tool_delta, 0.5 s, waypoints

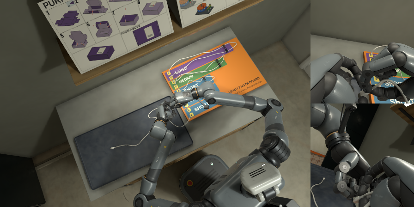R 25 1342 379, -57 77 -30, -80 -59 1, 0, tips 15 34 108, 24 49 109, 6 45 64, -14 43 56. L 26 1355 374, 68 66 33, 57 -19 -80, 9, tips 17 -28 108, 26 -64 109, 6 -44 74, -13 -40 66. Base. Camera 1508, -5 96 29, 100 5 0

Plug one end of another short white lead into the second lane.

R487478492t505519490i499484487m500500500r500500500 L497499473500500500501t500500500i500500500m500500501r500500500 B500500500
